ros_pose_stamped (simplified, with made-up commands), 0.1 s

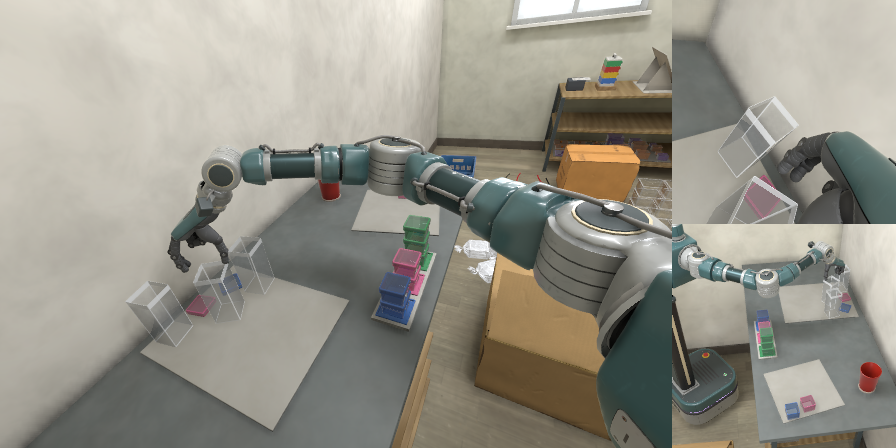R 624 -481 175, 0 4 -100, 100 -3 0, 71, tips 15 4 124, 24 89 125, 6 90 125, -10 40 66, -22 39 59. Base. Camera 339 59 577, -2 -83 -56, -99 11 -13
pose: {position: {x: 0.6242, y: -0.4809, z: 0.1750}, orientation: {x: -0.718, y: -0.695, z: -0.015, w: 0.012}}
gripper: {position: 0.0713}
thumb: {thumb_x: 0.0149, thumb_y: 0.0035, thumb_z: 0.1238}
index: {index_x: 0.0238, index_y: 0.0895, index_z: 0.1251}
middle: {middle_x: 0.0064, middle_y: 0.0902, middle_z: 0.1248}
ring: {ring_x: -0.0102, ring_y: 0.0398, ring_z: 0.0659}
little: {little_x: -0.0217, little_y: 0.0390, little_z: 0.0595}
base: {forward: 0.0000, left: 0.0000, turn_left: 0.000}

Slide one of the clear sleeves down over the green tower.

pose: {position: {x: 0.6239, y: -0.4819, z: 0.1710}, orientation: {x: -0.718, y: -0.696, z: -0.014, w: 0.012}}
gripper: {position: 0.0717}
thumb: {thumb_x: 0.0149, thumb_y: 0.0033, thumb_z: 0.1237}
index: {index_x: 0.0238, index_y: 0.0909, index_z: 0.1251}
middle: {middle_x: 0.0065, middle_y: 0.0911, middle_z: 0.1248}
ring: {ring_x: -0.0102, ring_y: 0.0398, ring_z: 0.0658}
little: {little_x: -0.0212, little_y: 0.0395, little_z: 0.0592}
